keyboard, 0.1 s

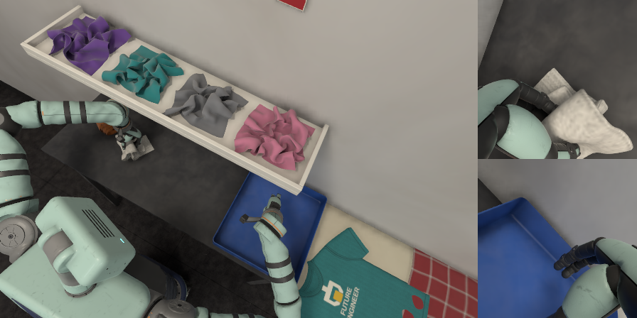R 208 871 252, 4 100 8, 46 -9 89, 68, tips 12 -1 105, 18 79 105, 3 79 105. L -330 924 499, -43 84 -33, -68 -54 -50, 21, tips 13 -22 104, 18 -56 105, 4 -56 105. Base. Camera 1776, 10 89 45, 99 -12 0

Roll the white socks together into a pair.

L> d2 w2 k3 q1 j3 x15
